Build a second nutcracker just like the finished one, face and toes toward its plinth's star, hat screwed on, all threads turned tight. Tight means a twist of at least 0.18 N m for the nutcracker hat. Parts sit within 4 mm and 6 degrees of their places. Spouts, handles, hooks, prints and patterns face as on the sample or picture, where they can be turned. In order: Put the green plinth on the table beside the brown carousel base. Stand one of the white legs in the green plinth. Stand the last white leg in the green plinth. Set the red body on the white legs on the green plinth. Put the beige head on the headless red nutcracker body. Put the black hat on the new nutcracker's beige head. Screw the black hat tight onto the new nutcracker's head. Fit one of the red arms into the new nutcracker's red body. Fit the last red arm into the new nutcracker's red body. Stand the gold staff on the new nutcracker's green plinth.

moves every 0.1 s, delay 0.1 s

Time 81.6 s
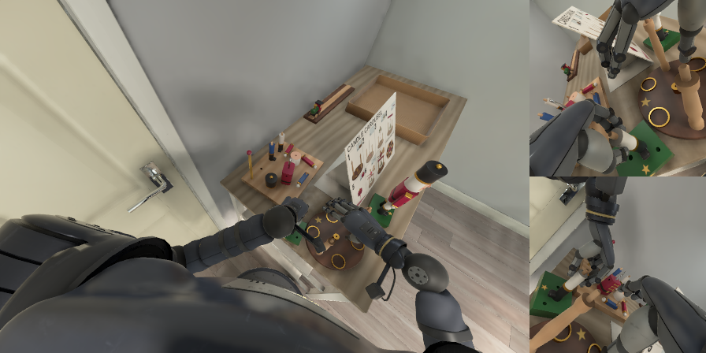C556 R557637299486588545443456569096t515488623i521606624m504606625r487607622l472604602e585620185 L526649306499600500440499420017t514469624i525435625m506440625r490457556l478458551e440633270 E517556

L500497500500500499500t500497499i499502499m500501499
Lt499501500i500500499m500499500
Lt499502500i500498500m500498500
Lt500503500i500497500m500497500
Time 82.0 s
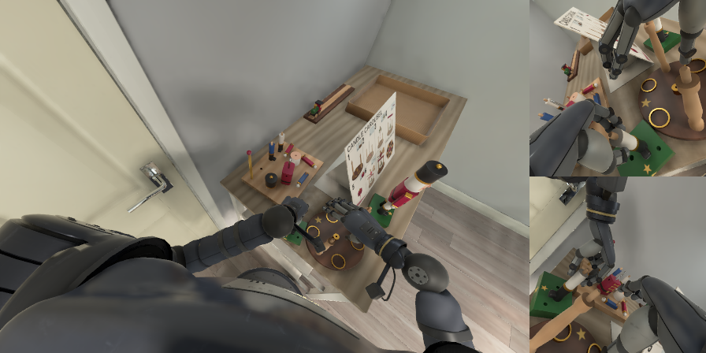C556 R557637299486588545443456569096t515488623i521606624m504606625r487607622l472604602e585620185 L526649306500600500440500420020t514471624i524434625m506438625r490457556l478458551e440633270 E517556

Lt500504500i500496500m500496500
Lt500506500i500495500m500492500r500502504l501502504
Li500497500r500501504l500501503
Lt501503500r500502507l501502506
